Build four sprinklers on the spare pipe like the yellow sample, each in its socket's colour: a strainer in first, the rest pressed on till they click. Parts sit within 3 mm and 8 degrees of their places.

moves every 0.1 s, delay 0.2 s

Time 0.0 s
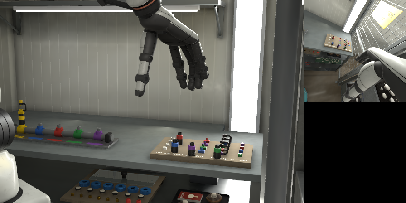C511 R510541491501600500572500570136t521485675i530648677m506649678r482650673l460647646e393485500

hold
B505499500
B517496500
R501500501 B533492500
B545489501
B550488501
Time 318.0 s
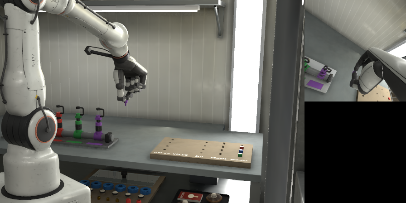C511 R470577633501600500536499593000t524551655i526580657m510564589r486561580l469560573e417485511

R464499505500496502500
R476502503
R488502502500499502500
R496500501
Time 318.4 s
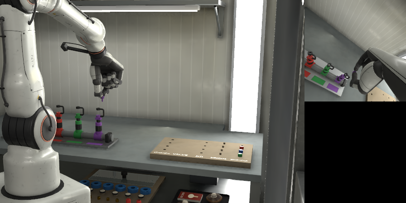C511 R451576636501600500529500596000t524551655i526580657m510564589r486561580l469560573e416485508

Rt501509496i501492496
Rt501506498i501495498r499501499l500500499
Rt501505498i501496498
Rm500500501l501500500
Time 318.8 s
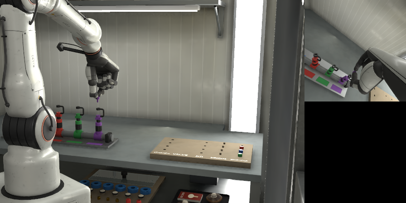C511 R449576637500600500528500596000t524551655i526580657m510564589r486561580l469560573e416485508

R501500499r500500501
R501500498l501499501
hold
R501499499
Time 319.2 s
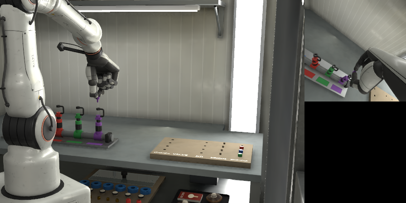C511 R449576637500600500528500596000t525551655i526580657m510564590r485561580l469560572e416485508

hold
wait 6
R500500499
R500501498
R501503498
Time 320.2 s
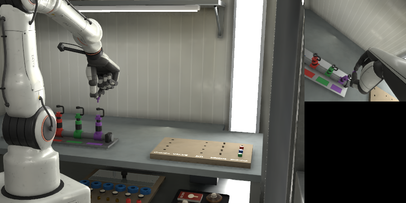C511 R450576637500600500528500596000t525551655i526580657m510564590r485561580l469559573e416485508

R501503498
R501503498
R501503498
R501504498
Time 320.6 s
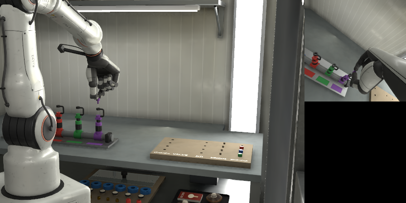C511 R450578636500600500528500596000t525551655i526580657m510564590r485561580l469559573e416485508

R500504499
R500504499
R500504499
R500504499
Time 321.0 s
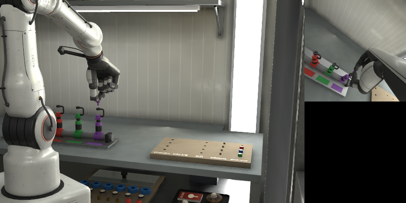C511 R450580636500600500528500596000t525551655i526580657m510564590r485561580l469559573e417485508

R500504499
R501504499
R501504499
R500504499
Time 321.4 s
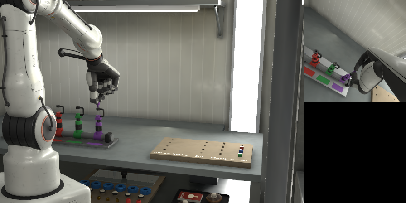C511 R450582636500600500528500596000t525551655i526580657m510564590r485561580l469559573e417485509

R500504499
R500503499
R500502499
R500502499
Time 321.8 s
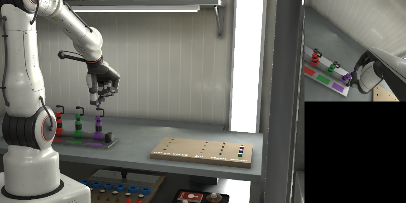C511 R450584636500600500528500596000t525551655i526580657m510564590r485561580l469559573e417485510

R500502499
hold
R500501499
hold
